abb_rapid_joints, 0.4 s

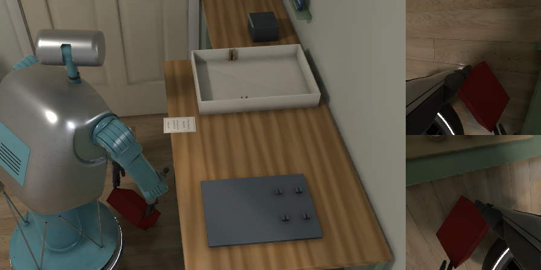R joints 42 14 -69 53 57 -42 130, 392 -46 228, 2 84 -55, -28 -52 -81, 29, tips 56 104 75, 26 143 96, 4 153 102. L joints 41 14 -67 53 57 -42 129, 392 40 230, 3 -85 -53, 27 -51 82, 30, tips 55 -104 74, 27 -145 95, 4 -153 102. Torso joints 21. Base. Camera -403 -1144 2049, 51 46 -73, 68 -73 1
T_ROB_R: MoveAbsJ [42.0,14.4,-68.6,53.0,57.0,-41.9,129.9], vmax, fine, tool0;
T_ROB_R: g_MoveTo 29.4;
T_ROB_R: Set_thumb [55.6,103.7,74.7];
T_ROB_R: Set_index [26.5,143.1,96.4];
T_ROB_R: Set_middle [4.4,153.1,102.2];
T_ROB_L: MoveAbsJ [41.4,13.9,-67.3,53.2,56.7,-41.6,129.1], vmax, fine, tool0;
T_ROB_L: g_MoveTo 30.4;
T_ROB_L: Set_thumb [55.1,-104.1,74.1];
T_ROB_L: Set_index [27.4,-145.4,94.9];
T_ROB_L: Set_middle [4.3,-153.5,102.1];
Set_torso [20.6];
Set_base [0.0,0.0,0.0];

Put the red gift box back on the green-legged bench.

T_ROB_R: MoveAbsJ [39.1,16.1,-68.7,57.3,54.4,-40.7,133.0], vmax, fine, tool0;
T_ROB_R: g_MoveTo 25.6;
T_ROB_R: Set_thumb [55.7,104.1,75.0];
T_ROB_R: Set_index [26.5,143.8,95.9];
T_ROB_R: Set_middle [3.4,145.3,110.6];
T_ROB_L: MoveAbsJ [38.3,15.8,-67.4,57.7,53.7,-40.5,132.3], vmax, fine, tool0;
T_ROB_L: g_MoveTo 27.1;
T_ROB_L: Set_thumb [55.2,-103.6,74.9];
T_ROB_L: Set_index [27.4,-145.1,95.5];
T_ROB_L: Set_middle [3.3,-147.5,109.1];
Set_base [21.0,0.0,0.0];
